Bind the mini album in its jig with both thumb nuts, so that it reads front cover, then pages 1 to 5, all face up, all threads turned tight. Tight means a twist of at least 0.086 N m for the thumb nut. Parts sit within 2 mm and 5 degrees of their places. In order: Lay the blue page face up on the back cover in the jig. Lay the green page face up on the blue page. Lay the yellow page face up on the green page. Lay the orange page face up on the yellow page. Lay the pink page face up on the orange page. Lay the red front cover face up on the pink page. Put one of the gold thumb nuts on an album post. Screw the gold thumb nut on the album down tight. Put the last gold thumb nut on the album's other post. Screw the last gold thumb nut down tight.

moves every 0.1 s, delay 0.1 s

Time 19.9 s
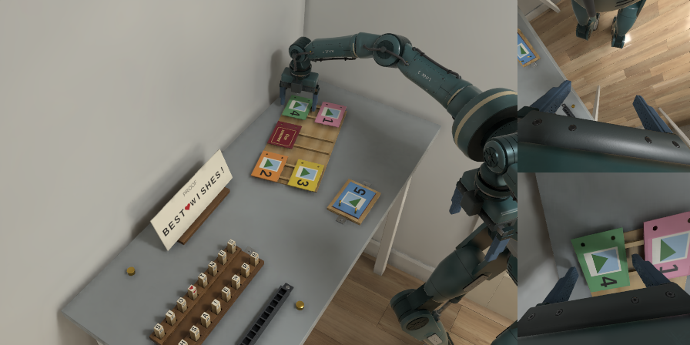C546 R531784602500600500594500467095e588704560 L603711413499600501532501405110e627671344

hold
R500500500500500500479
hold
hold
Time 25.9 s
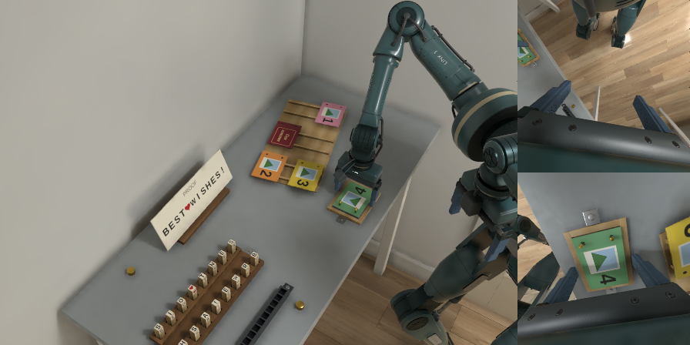C546 R565781501499600500417500556095e590677550 L603711413499600501532501405110e627671344

R490483507500522500500
R484493512500536500500
R479498515500546500500
R476500517500551500500e497494493
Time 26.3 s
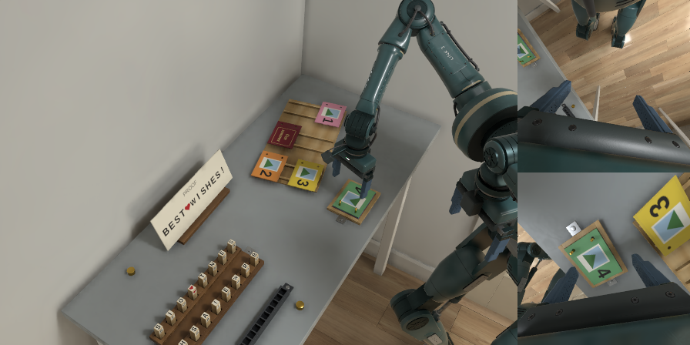C546 R560775505499600500446500584095e595674553 L603711413499600501532501405110e627671344

R476501517501552500500
R476502518501552500500
R477502517500552500500
R476502517500552500500
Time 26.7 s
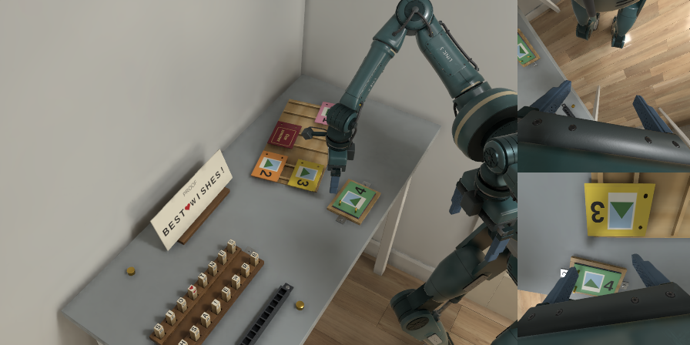C546 R549775512499600500520500598095e593672550 L603711413499600501532501405110e627670344

R477502517500552500500
R478501516500552501500
R481501514500552501500
R484502512500552500500
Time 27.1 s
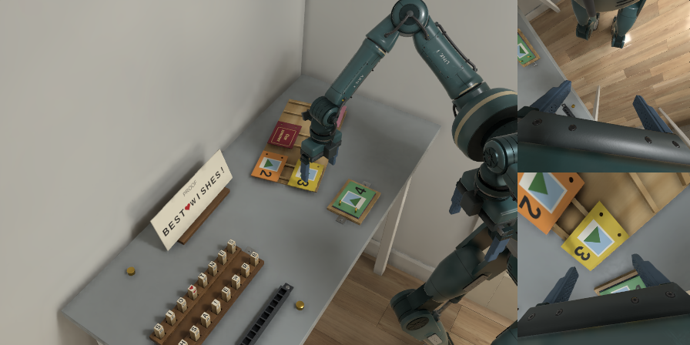C546 R540776519499600500583501556095e590671546 L603711413499600501532501405110e627670344

R487503510500552500500e492500491
R490505507501548500500e493503494
R493508505500541500500e494507499
R496512503500527500500e493509501
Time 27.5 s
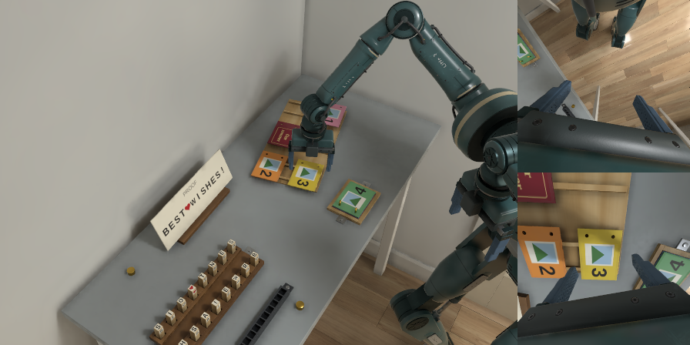C546 R535777523500600500599500486095e586671542 L603711413499600501532501405110e627671344

R498515502500512500500
R499511501
R500504500500501500500
R500500500
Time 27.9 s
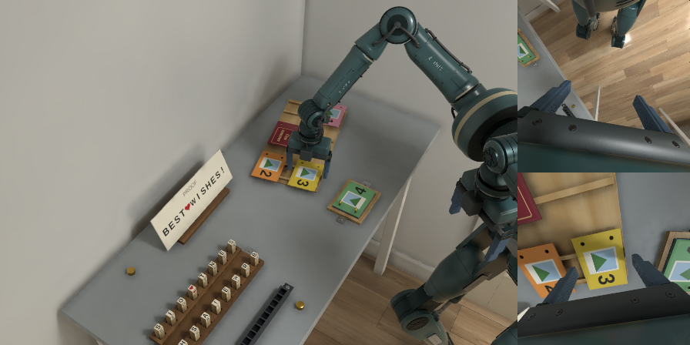C546 R534782524500600500595500468095e584674542 L603711413499600501532501405110e627670344

R500500500
R500501500
R499504500
R498507501500501501500
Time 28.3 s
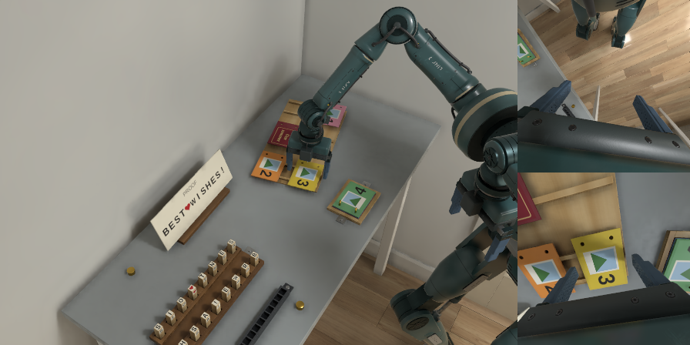C546 R534783524500600500595500468095e583674541 L603711413499600501532501405110e627670344

R498506501
R500504500500501500500
hold
hold
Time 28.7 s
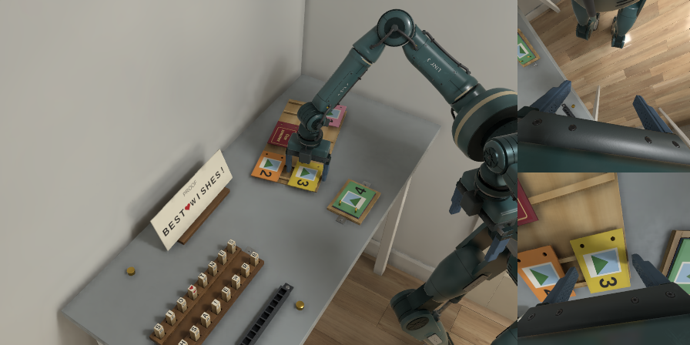C546 R533785524499600500594501466095e582675541 L603711413499600501532501405110e627670343

R500500500500500500479
hold
hold
hold
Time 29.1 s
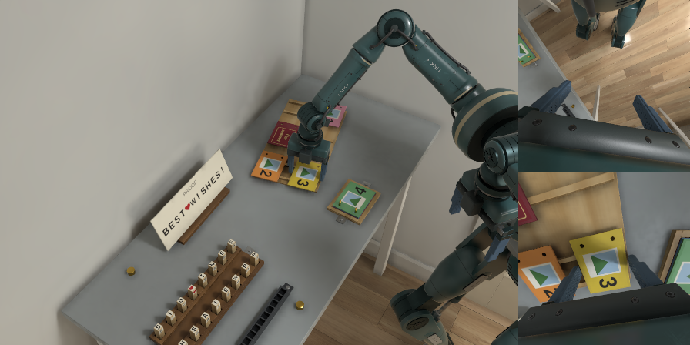C546 R533785524499600500594501466080e582675541 L603711413499600501532501405110e627670344

hold
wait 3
R500490500500495500500
R501481499500488500500
R505479496500474500500
